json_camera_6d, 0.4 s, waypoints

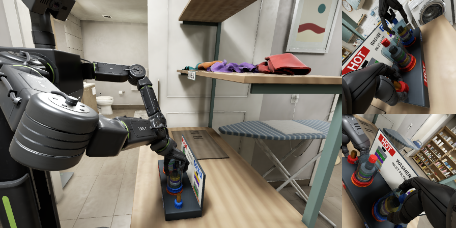R 15 215 620, -3 96 27, 91 -9 41, 50, tips 12 8 105, 20 71 105, 5 71 105, -8 33 49, -18 33 44. L -16 223 826, -2 96 27, -72 -20 67, 20, tips 12 -23 104, 20 -56 104, 5 -55 105, -8 -34 48, -18 -33 44. Base. Camera 493, 2 -96 -27
{"right": {"position": [0.015, 0.215, 0.620], "rotation": [-0.420, -0.253, 0.871, 0.907, -0.087, 0.412], "gripper": 0.050, "thumb": [0.012, 0.008, 0.105], "index": [0.020, 0.071, 0.105], "middle": [0.005, 0.071, 0.105], "ring": [-0.008, 0.033, 0.049], "little": [-0.018, 0.033, 0.044]}, "left": {"position": [-0.016, 0.223, 0.826], "rotation": [-0.698, 0.180, -0.693, -0.716, -0.205, 0.668], "gripper": 0.020, "thumb": [0.012, -0.023, 0.104], "index": [0.020, -0.056, 0.104], "middle": [0.005, -0.055, 0.105], "ring": [-0.008, -0.034, 0.048], "little": [-0.018, -0.033, 0.044]}, "base": [0.000, 0.000, 0.000]}

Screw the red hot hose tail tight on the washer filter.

{"right": {"position": [0.016, 0.214, 0.619], "rotation": [-0.172, -0.270, 0.947, 0.985, -0.026, 0.171], "gripper": 0.035, "thumb": [0.016, 0.033, 0.101], "index": [0.019, 0.055, 0.103], "middle": [0.005, 0.058, 0.102], "ring": [-0.008, 0.034, 0.048], "little": [-0.018, 0.034, 0.043]}, "left": {"position": [-0.016, 0.222, 0.825], "rotation": [-0.854, 0.118, -0.506, -0.519, -0.249, 0.818], "gripper": 0.005, "thumb": [0.015, -0.045, 0.097], "index": [0.019, -0.046, 0.102], "middle": [0.005, -0.046, 0.101], "ring": [-0.009, -0.035, 0.047], "little": [-0.018, -0.034, 0.043]}, "base": [0.000, 0.000, 0.000]}
